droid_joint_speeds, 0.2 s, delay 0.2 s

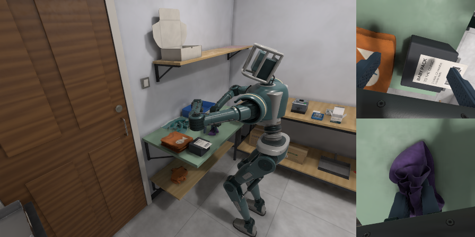R joints 79 14 -107 95 76 -72 -5, 395 -3 17, 1 -1 -100, 100 0 1, 16. L joints 84 58 -88 118 86 -89 -30, 397 232 151, -1 1 -100, -100 -1 1, 105. Torso joints 392. Base. Camera -264 1176 806, 60 -67 -43, -76 -65 -7

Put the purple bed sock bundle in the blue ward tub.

[0.07, 0.03, 0.05, 0.07, 0.06, -0.06, 0.01, 0.92, -0.01, -0.10, 0.00, -0.02, -0.02, 0.00, 0.11, 0.04, 0.001, 0.000, 0.000, 0.00]
